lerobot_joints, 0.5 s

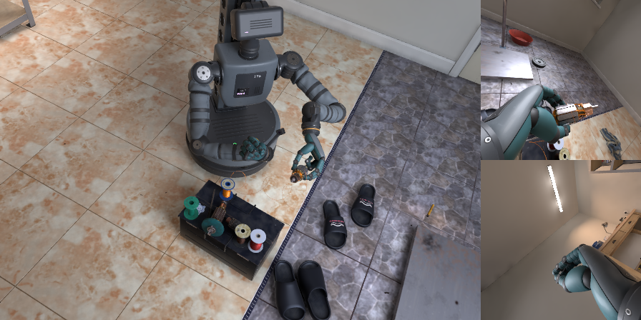R joints 49 14 -63 92 88 96 -36, 512 -102 599, 85 -10 53, -42 -74 53, 0, tips 15 43 123, 24 51 125, 5 49 125, -10 41 61, -21 40 55. L joints 70 31 -48 108 36 -79 122, 570 33 535, 48 -75 -45, -78 -60 17, 34, tips 13 -22 124, 23 -72 125, 5 -70 125, -10 -43 56, -22 -42 51. Torso joints 115. Camera 1254 -508 1595, -57 26 -78, 29 95 11
{"right_j1.pos": 49.2, "right_j2.pos": 13.9, "right_j3.pos": -62.5, "right_j4.pos": 91.9, "right_j5.pos": 87.8, "right_j6.pos": 95.7, "right_j7.pos": -35.9, "right_grip.pos": 0, "right_thumb_x.pos": 15.4, "right_thumb_y.pos": 43.4, "right_thumb_z.pos": 123.5, "right_index_x.pos": 24.3, "right_index_y.pos": 51.0, "right_index_z.pos": 125.4, "right_middle_x.pos": 4.8, "right_middle_y.pos": 49.5, "right_middle_z.pos": 125.0, "right_ring_x.pos": -9.6, "right_ring_y.pos": 41.1, "right_ring_z.pos": 60.6, "right_little_x.pos": -21.4, "right_little_y.pos": 40.2, "right_little_z.pos": 54.9, "left_j1.pos": 70.1, "left_j2.pos": 30.8, "left_j3.pos": -47.7, "left_j4.pos": 108.1, "left_j5.pos": 35.8, "left_j6.pos": -79.3, "left_j7.pos": 122.4, "left_grip.pos": 36, "left_thumb_x.pos": 12.7, "left_thumb_y.pos": -21.5, "left_thumb_z.pos": 124.3, "left_index_x.pos": 23.2, "left_index_y.pos": -71.8, "left_index_z.pos": 125.3, "left_middle_x.pos": 5.5, "left_middle_y.pos": -70.1, "left_middle_z.pos": 125.4, "left_ring_x.pos": -10.3, "left_ring_y.pos": -43.3, "left_ring_z.pos": 55.6, "left_little_x.pos": -22.0, "left_little_y.pos": -41.8, "left_little_z.pos": 51.1, "t1.pos": 114.5}

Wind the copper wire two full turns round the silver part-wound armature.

{"right_j1.pos": 50.6, "right_j2.pos": 19.7, "right_j3.pos": -66.7, "right_j4.pos": 94.1, "right_j5.pos": 85.2, "right_j6.pos": 86.6, "right_j7.pos": -44.2, "right_grip.pos": 0, "right_thumb_x.pos": 15.8, "right_thumb_y.pos": 45.8, "right_thumb_z.pos": 122.4, "right_index_x.pos": 23.6, "right_index_y.pos": 49.2, "right_index_z.pos": 124.9, "right_middle_x.pos": 5.8, "right_middle_y.pos": 49.5, "right_middle_z.pos": 125.0, "right_ring_x.pos": -9.6, "right_ring_y.pos": 41.2, "right_ring_z.pos": 60.4, "right_little_x.pos": -21.4, "right_little_y.pos": 40.4, "right_little_z.pos": 55.1, "left_j1.pos": 74.3, "left_j2.pos": 29.7, "left_j3.pos": -56.3, "left_j4.pos": 105.8, "left_j5.pos": 32.6, "left_j6.pos": -81.9, "left_j7.pos": 112.1, "left_grip.pos": 21, "left_thumb_x.pos": 18.3, "left_thumb_y.pos": -56.6, "left_thumb_z.pos": 112.2, "left_index_x.pos": 21.2, "left_index_y.pos": -53.7, "left_index_z.pos": 120.2, "left_middle_x.pos": 5.5, "left_middle_y.pos": -53.4, "left_middle_z.pos": 118.5, "left_ring_x.pos": -10.6, "left_ring_y.pos": -42.6, "left_ring_z.pos": 56.0, "left_little_x.pos": -21.3, "left_little_y.pos": -40.9, "left_little_z.pos": 51.9, "t1.pos": 114.9}
